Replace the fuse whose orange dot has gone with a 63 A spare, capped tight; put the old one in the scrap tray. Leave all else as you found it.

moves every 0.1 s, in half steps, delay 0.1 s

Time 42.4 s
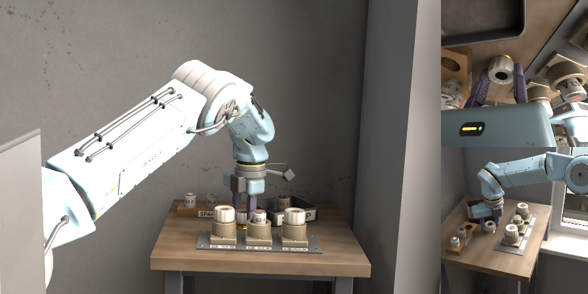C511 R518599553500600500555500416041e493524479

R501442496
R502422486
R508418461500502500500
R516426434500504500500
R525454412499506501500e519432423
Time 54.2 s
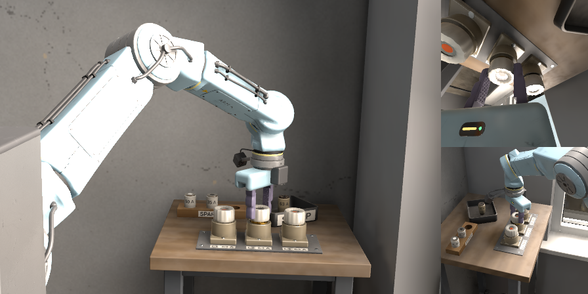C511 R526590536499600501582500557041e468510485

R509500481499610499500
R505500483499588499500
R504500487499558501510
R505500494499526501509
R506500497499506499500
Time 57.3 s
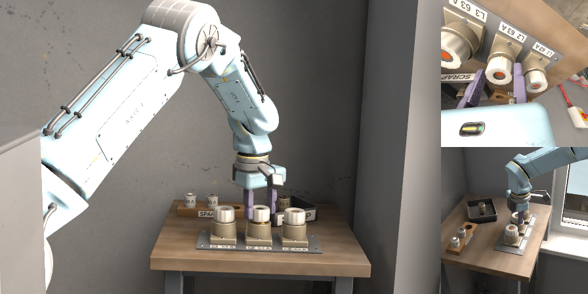C511 R518590528500600500434500425050e488499463

R519500490499396501500
R519500493500398500500
R521500497500398500500
R520502502500402500496
R517502505500418500500
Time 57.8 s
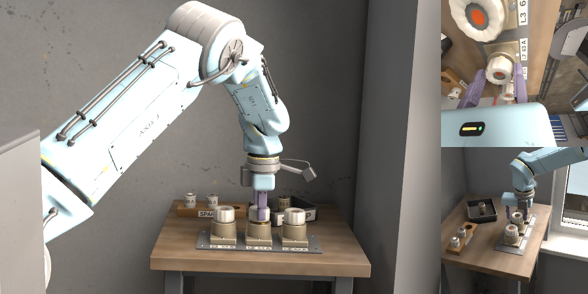C511 R523590527500600500524500403050e496503459

R510500507500440500500
R505500507500468500500
R500500506500490500460
R497500503500500500460
R500500500500500500460
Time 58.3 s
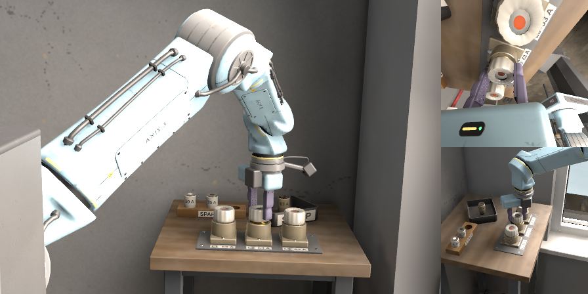C511 R525590529500600500550500414041e498505459

R500500500500500500490
R500500500499502499490
R500500500500500500490
R499500499500506500500
R496500496500528500500
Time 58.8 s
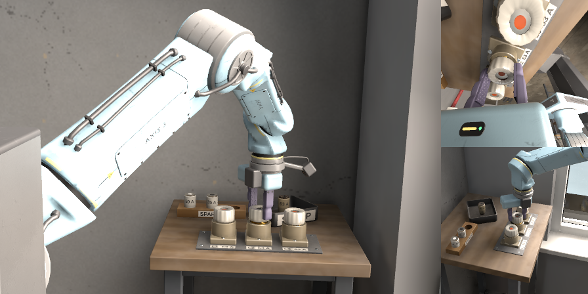C511 R525590529500600500550500413041e498505459

R491500495500554500500
R487500496500578500500
R483500498500596500500
R482500502500602500500
R482500505500604500500
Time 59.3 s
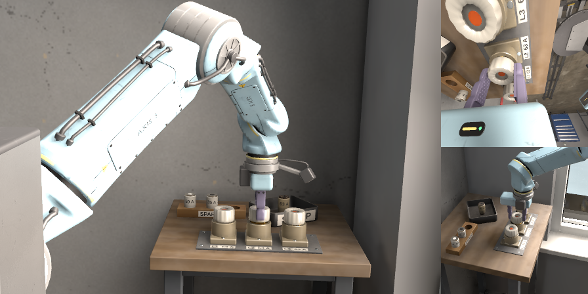C511 R521590528500600500477500403041e492501462

R483500509501604499500
R485500514501608499500
R488500516501610499500
R491500519501610499500
R495500520501610499500
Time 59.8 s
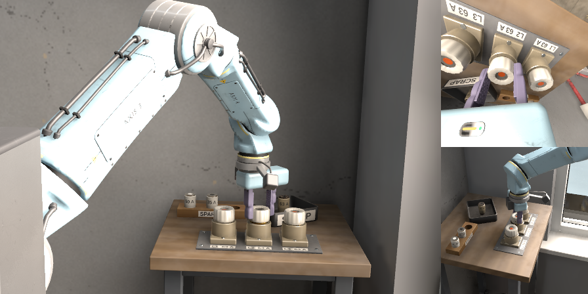C511 R517590531499600499409499459041e485500467

R500500521501612499500e477508525
R504500522501616499500
R510500522501616499500
R514500521500620497500
R518500516500616497500
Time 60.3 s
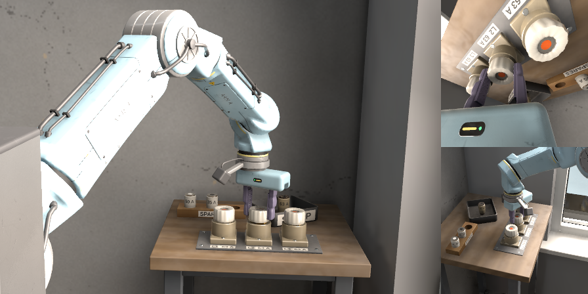C511 R518590536499600500428499570041e477503476

R521500513500616497500
R523500507500618497500
R524500503500618497500
R524500497500616497500
R522500493499618499500
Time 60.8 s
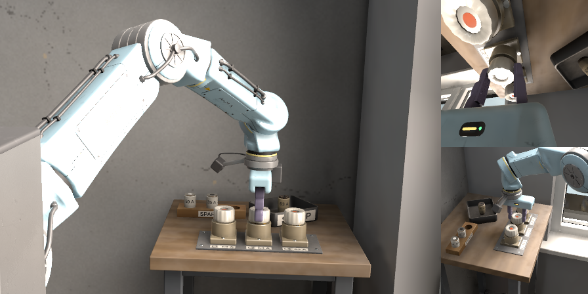C511 R523591538499600500530500595041e472508482

R519500488499620499500
R516500485499616499500
R512500484499610499500
R509500484500598500500
R505500486500578500500
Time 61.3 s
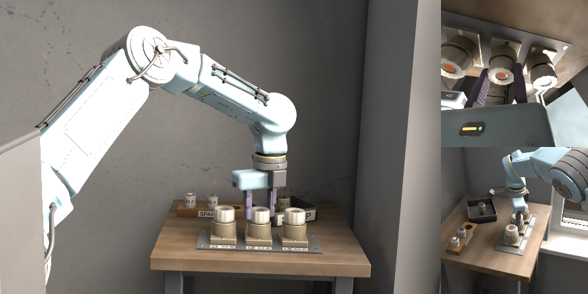C511 R527591534500600500598500521041e466511487

R502500489500556500500
R501500490500548500500
R500500492500542500500
R501500493500536500500
R498500496500530500500
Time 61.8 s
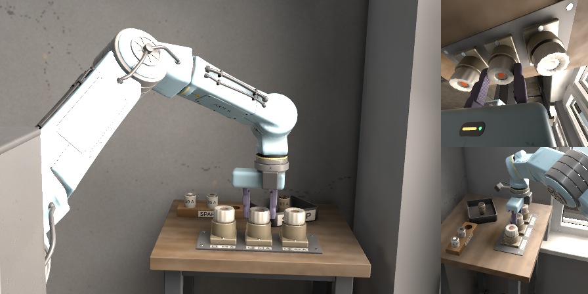C511 R527591532500600500598500481042e463512489

R499500499500520500500
hold
hold
R500500500500506500510
hold
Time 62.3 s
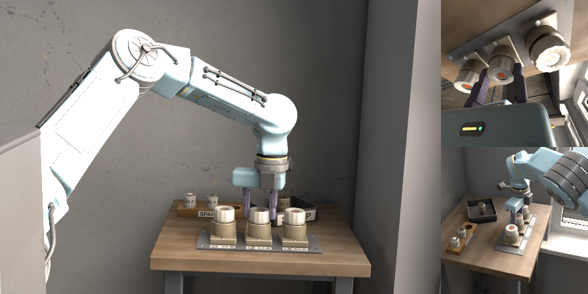C511 R527591532500600500597500475041e462512489

hold
hold
R500500500
R503498500
R507494498
R506478497
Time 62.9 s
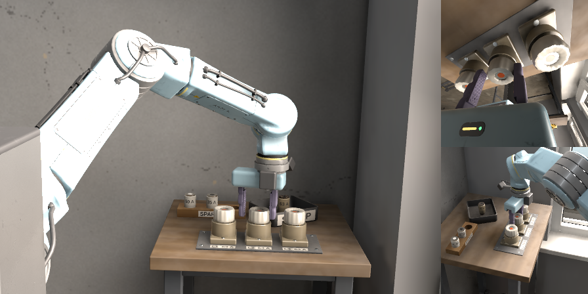C511 R528591532500600500596500473052e463513489

R501458496500500500520
R492436488
R483422474
R469416451
R455418433
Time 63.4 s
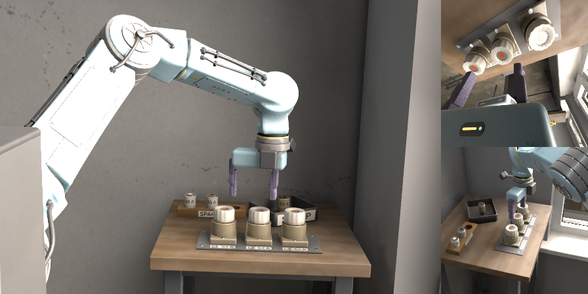C511 R526576527500600500596500473072e458501482

R448432426
R453452433
R469482453
R483502474
R492508490
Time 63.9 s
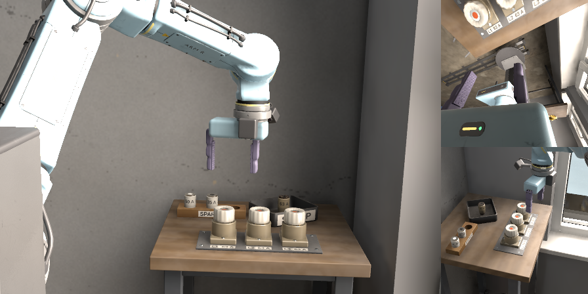C511 R515563511500600501596500473072e448487470

hold
hold
hold
hold
hold
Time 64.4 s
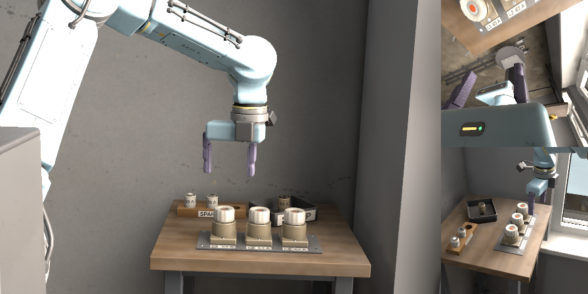C511 R514563511500600500596500473072e447487470

hold
hold
hold
hold
hold
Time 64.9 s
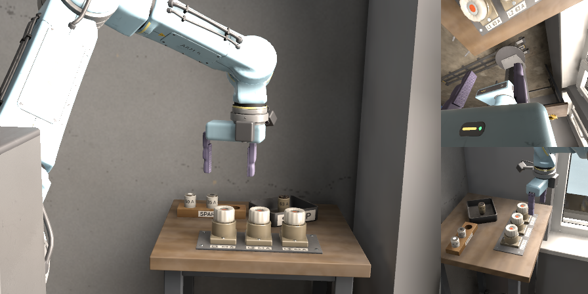C511 R514563511500600500596500473072e447487470

done
